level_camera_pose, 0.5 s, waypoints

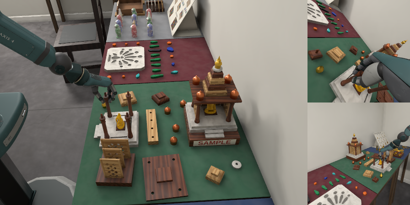R -215 644 755, 6 100 -2, 94 -5 33, 7, tips 15 36 125, 24 56 126, 6 61 126. Base. Camera 766, -2 66 75, 100 4 0
R446661439506600498594495533007t500500500i500500500m500500500 B500500500

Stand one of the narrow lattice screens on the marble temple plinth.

R446661439506600498594495533029t500490500i500513500m500508500
